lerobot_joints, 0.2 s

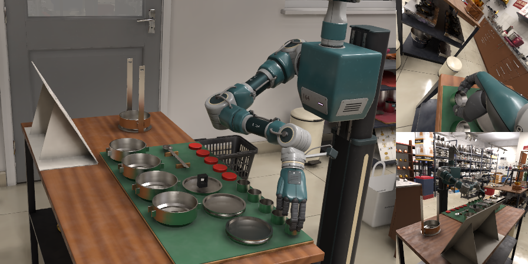R joints 64 -7 -92 96 38 -67 47, 350 313 48, 1 1 -100, 50 87 1, 34, tips 16 22 124, 24 71 125, 7 72 125, -10 40 58, -21 40 53. Torso joints 653. Base. Camera 1129 1318 737, -41 -85 -34, -91 41 5
{"j1.pos": 64.2, "j2.pos": -7.3, "j3.pos": -91.7, "j4.pos": 96.2, "j5.pos": 37.9, "j6.pos": -67.3, "j7.pos": 47.1, "grip.pos": 36, "thumb_x.pos": 15.7, "thumb_y.pos": 22.0, "thumb_z.pos": 124.1, "index_x.pos": 23.7, "index_y.pos": 70.6, "index_z.pos": 125.1, "middle_x.pos": 6.7, "middle_y.pos": 72.4, "middle_z.pos": 125.3, "ring_x.pos": -9.6, "ring_y.pos": 40.4, "ring_z.pos": 58.1, "little_x.pos": -21.4, "little_y.pos": 40.4, "little_z.pos": 52.8, "t1.pos": 653.2, "forward.pos": 0.0, "left.pos": 0.0, "turn_left.pos": 0.0}

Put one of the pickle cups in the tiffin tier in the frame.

{"j1.pos": 67.0, "j2.pos": -7.3, "j3.pos": -88.3, "j4.pos": 98.9, "j5.pos": 41.0, "j6.pos": -71.3, "j7.pos": 47.3, "grip.pos": 21, "thumb_x.pos": 16.5, "thumb_y.pos": 38.8, "thumb_z.pos": 120.1, "index_x.pos": 22.7, "index_y.pos": 63.6, "index_z.pos": 123.1, "middle_x.pos": 6.4, "middle_y.pos": 62.2, "middle_z.pos": 122.5, "ring_x.pos": -9.7, "ring_y.pos": 41.1, "ring_z.pos": 56.6, "little_x.pos": -21.2, "little_y.pos": 41.0, "little_z.pos": 51.9, "t1.pos": 653.3, "forward.pos": 0.0, "left.pos": -0.1, "turn_left.pos": 0.0}
